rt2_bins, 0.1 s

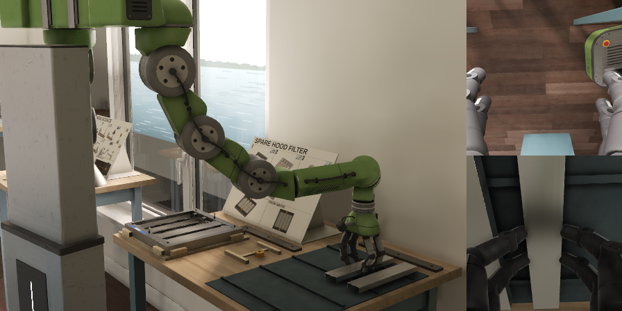R 534 -441 23, 0 0 -100, 18 98 0, 33, tips 18 -25 146, 18 25 146, -18 25 146, -18 -25 146. L 270 552 149, 0 0 -100, -23 -97 0, 126, tips 18 74 147, 18 -74 147, -18 -74 147, -18 74 147. Base. Camera -784 -1225 626, 71 68 -20, 69 -73 0

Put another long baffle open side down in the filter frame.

0 128 129 139 128 128 128 217 128 128 128 128 128 128 128 128 128 128 128 128 128 128 128 128 128 128 0 128 128 128 128 128 128 128 128 128 128 128 128 128 128 128
